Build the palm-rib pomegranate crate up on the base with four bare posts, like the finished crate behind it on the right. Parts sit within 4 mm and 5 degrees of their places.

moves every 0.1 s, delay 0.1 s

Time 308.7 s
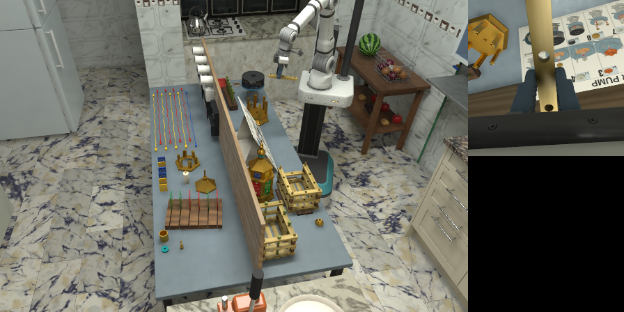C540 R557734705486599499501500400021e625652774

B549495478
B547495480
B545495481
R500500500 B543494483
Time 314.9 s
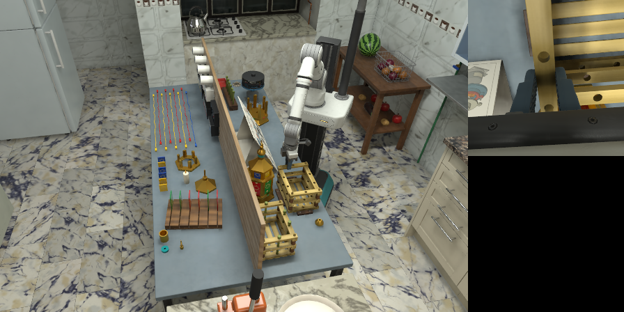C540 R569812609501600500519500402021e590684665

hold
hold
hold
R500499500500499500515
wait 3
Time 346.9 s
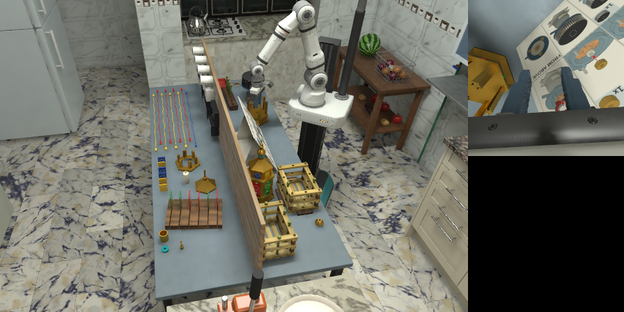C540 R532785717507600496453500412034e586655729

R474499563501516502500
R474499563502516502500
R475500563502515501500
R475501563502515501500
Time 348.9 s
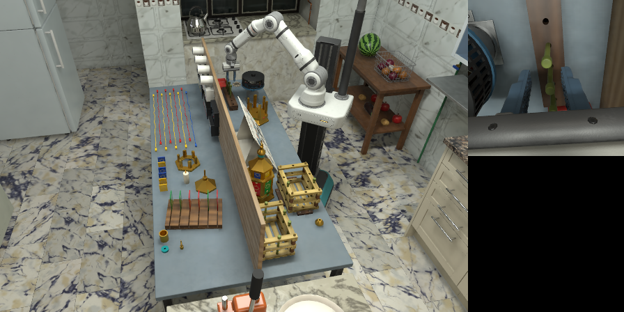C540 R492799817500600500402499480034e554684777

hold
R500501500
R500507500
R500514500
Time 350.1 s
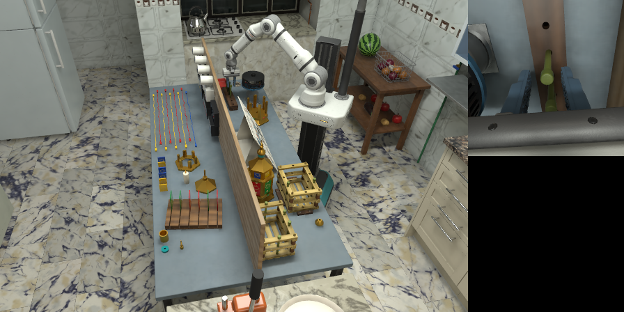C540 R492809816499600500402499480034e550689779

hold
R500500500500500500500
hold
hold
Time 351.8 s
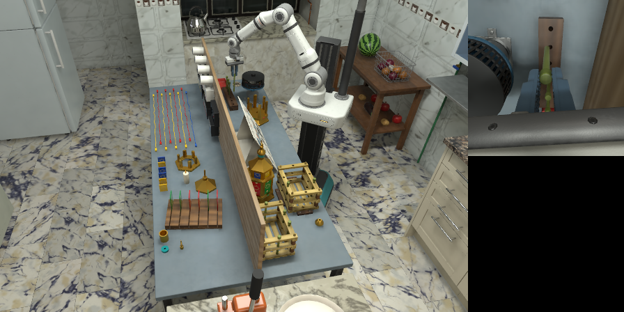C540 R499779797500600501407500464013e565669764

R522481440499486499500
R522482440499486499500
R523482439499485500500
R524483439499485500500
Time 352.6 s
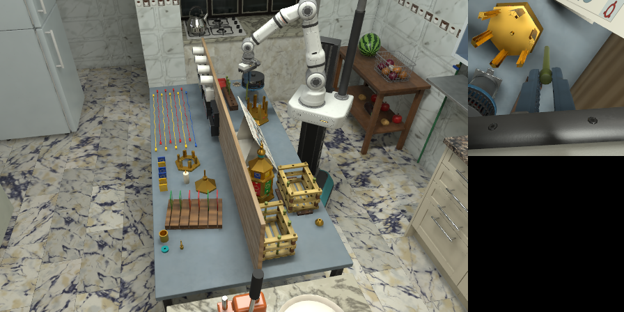C540 R519765745500600501430501428013e592653739

R525494438498485499500
R524496437498485499500
R524497437499485499500
R523499437499485500500
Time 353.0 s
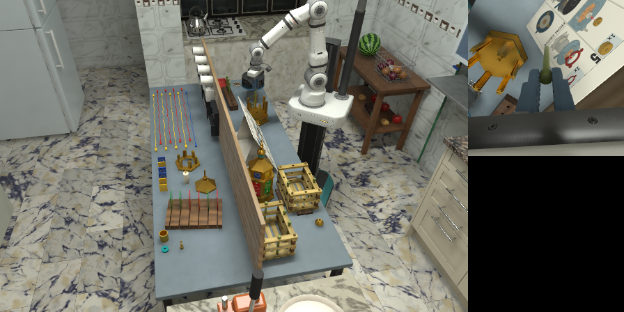C540 R530762719501600500448501415013e603651733

R522499436499486500500
R521500436499486499500
R521500435499485499500
R520500435499485500500
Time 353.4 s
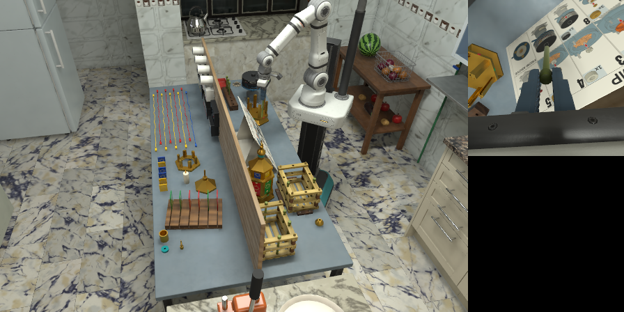C540 R540762692501600501467501406013e605651730

R521500435499485500500
R521501435499486500500
R520501435499486500500
R520500435499485499500
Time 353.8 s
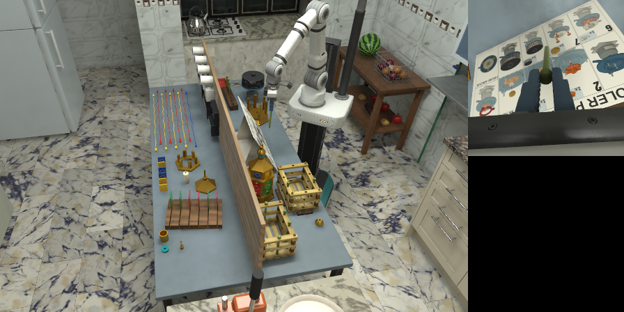C540 R549762665500600501488501401013e602652722

R521500435499485499500
R521501435499485500500
R521501435499485500500
R522501435499486500500
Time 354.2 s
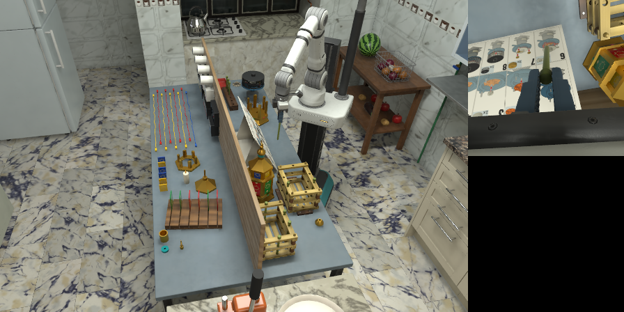C540 R558762638500600501511501401013e599655708

R521502435499486500500
R521502435500485500500
R521502435500485500500
R521502435499485500500
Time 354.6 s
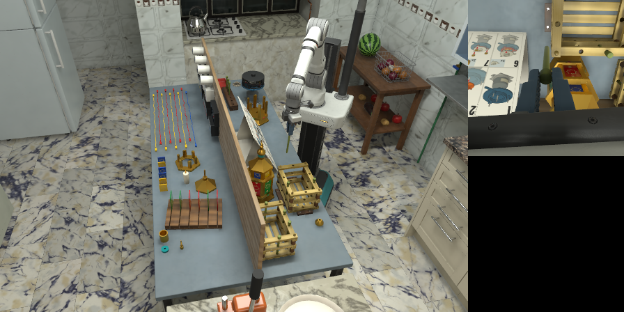C540 R568762611500600501532501405013e598662690

R521502436499486499500
R520501439499486499500
R518502442499487500500
R517504447499488500500
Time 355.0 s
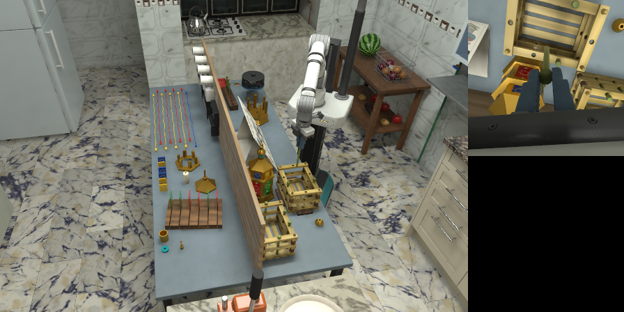C540 R577762585501600501551501414013e599675672

R516509454499489500500
R514514460499491500500
R510522470499493500500
R507527480499495500500
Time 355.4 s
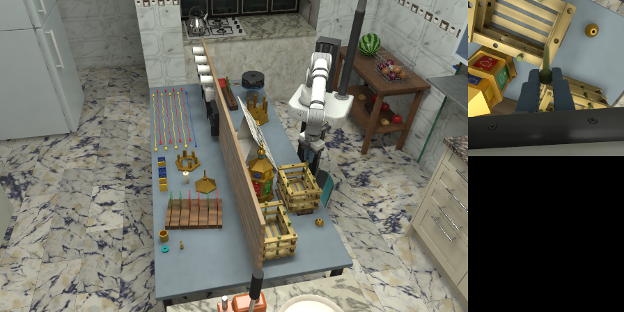C540 R584767566500600501563500423013e600690656

R503524490
R501517497
R500509500500500500500
hold
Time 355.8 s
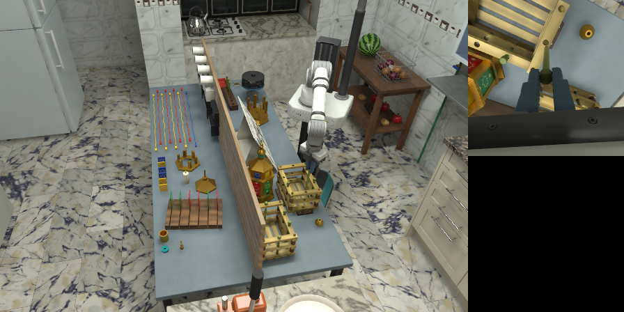C540 R585776562500600500566500425013e601698651

hold
hold
R500500501
hold
R500501501
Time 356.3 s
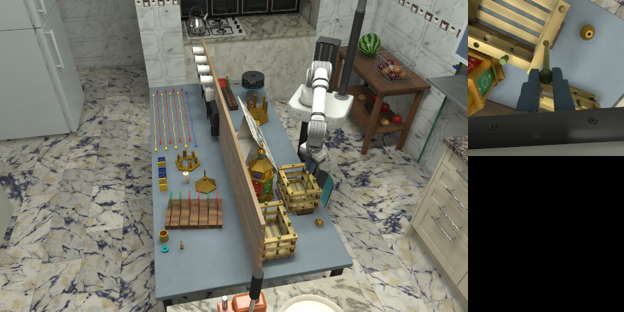C540 R585776562500600500566500425013e601699651

R500503501502500499500
R501505501
R500506500501500499500
R500505501501500499500
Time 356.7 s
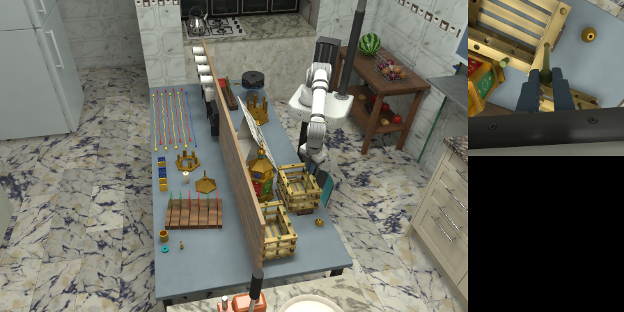C540 R585778562501600502566501425013e600700650

R500505501
R500505500
R500505500
R500503500
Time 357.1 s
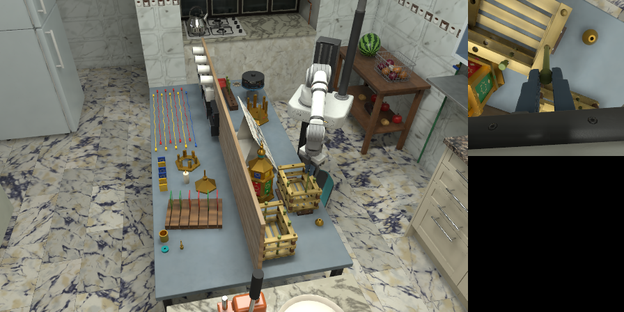C540 R585780562502600503566501425013e600701649

hold
hold
hold
R500509501
R500520501
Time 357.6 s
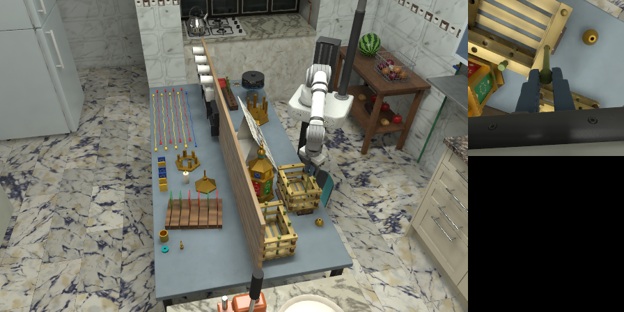C540 R585781562502600503566501425013e600702649

R500528501
R500530500
R501530500
R501529501
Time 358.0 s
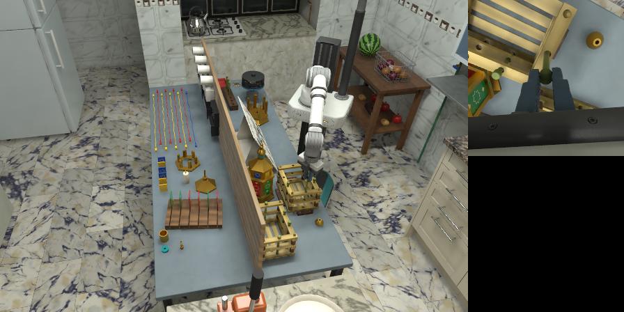C540 R585792562502600503566501425013e600705647

R500530501
R500528500
R500523500
R500515500
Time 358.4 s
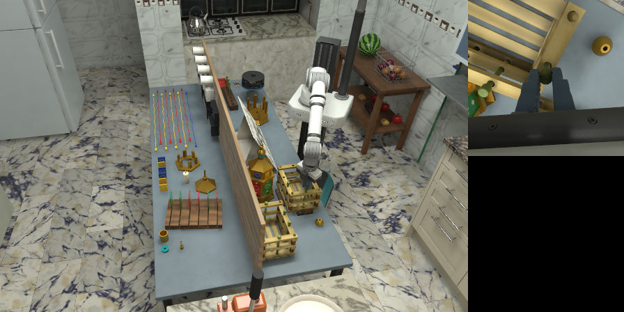C540 R585804562502600503566501425013e599711645

R500508501
hold
hold
hold
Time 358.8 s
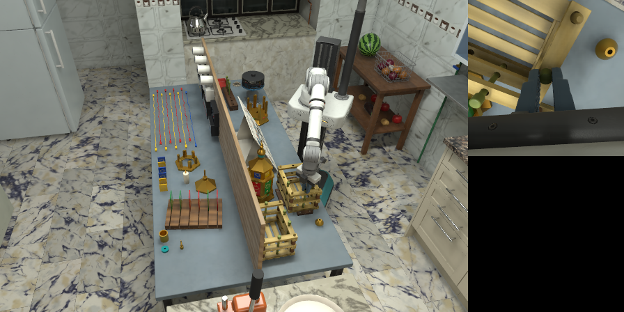C540 R585809562502600503566501425013e599713644

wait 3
R500499501
hold
hold
R500499500500500500516
hold
hold
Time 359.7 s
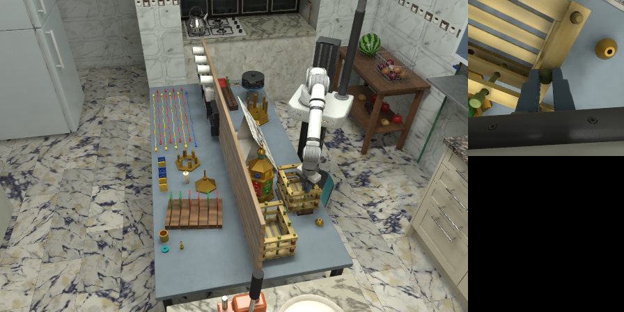C540 R585809562502600503566501425013e599713644

hold
hold
hold
R500493501500500500505
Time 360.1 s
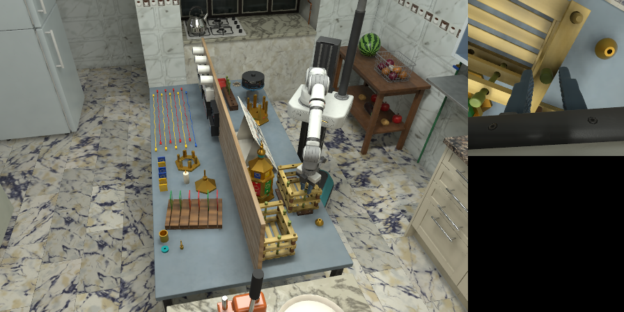C540 R585808562502600503566501425029e599713644

R500482501
R499471504500501500500
R496465511500502500500
R493466521500505500500
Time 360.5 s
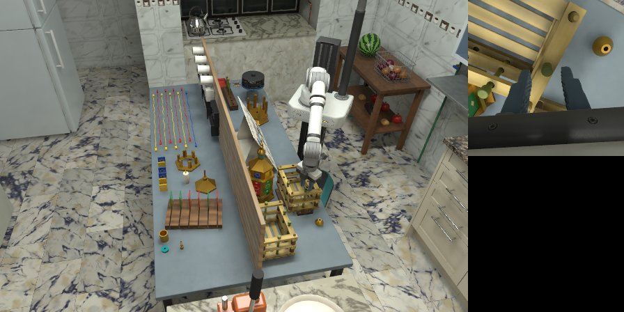C540 R585802563502600503565501424034e599709646

R489474531500507500500
R486483540500509500500
R484490547500511500500
R482494554500512500500
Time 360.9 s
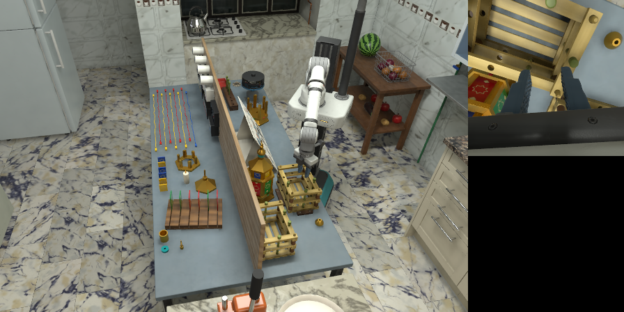C540 R579790578502600502556500417034e597688659

R480496558501513500500
R479497561501513500500
R478497562501513500500
R478496563500514500500
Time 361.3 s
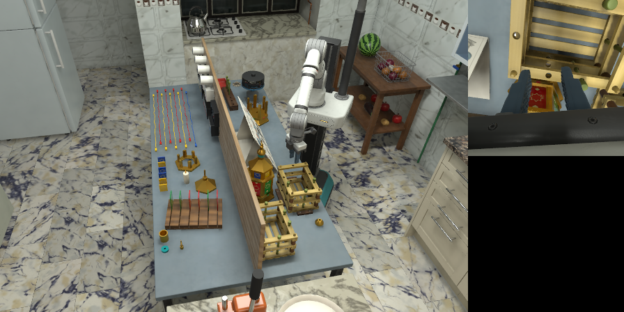C540 R572789599502600501541500409034e594677670

R479496562500514500500
R479496562501514500500
R478496562501514500500
R477496563501514500500
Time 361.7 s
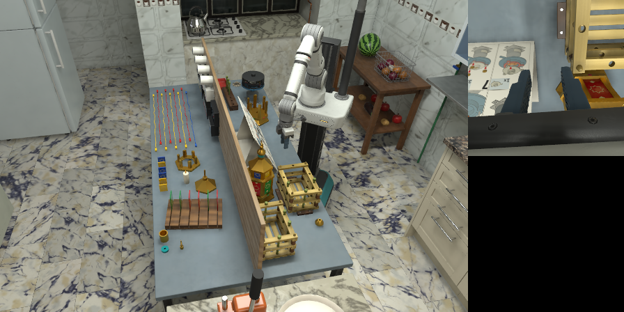C540 R561787630503600501519500402034e591664690

R478497563501514500500
R478497562501514500500
R478498562501514500500
R477498562500514500500
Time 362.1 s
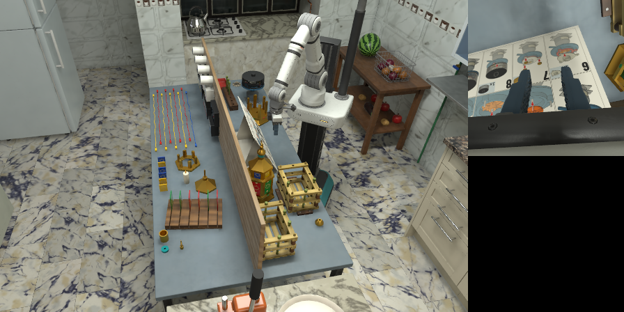C540 R553786653503600500501500400034e589660702

R477497563500514500500
R477497563501514500500
R478497562501514500500
R478498562501514501500
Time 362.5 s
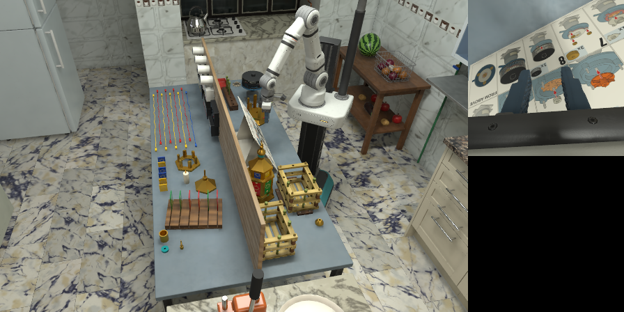C540 R543785680504600499480499402034e589656715

R477498563501513501500
R477498563501513500500
R477497563501514500500
R477497563501514501500
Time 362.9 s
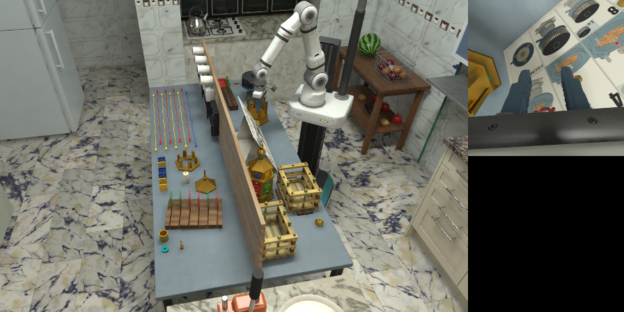C540 R534785707503600498460499408034e587655726

R477498563501514501500
R477499564501514500500
R476499564501514500500
R476500564502514501500
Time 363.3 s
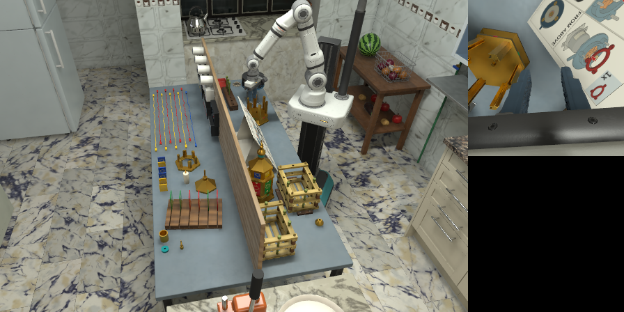C540 R524784734502600497442499419034e583655736

R476500564502514501500
R476501564501514500500
R475502564501514500500
R475502564501514500500
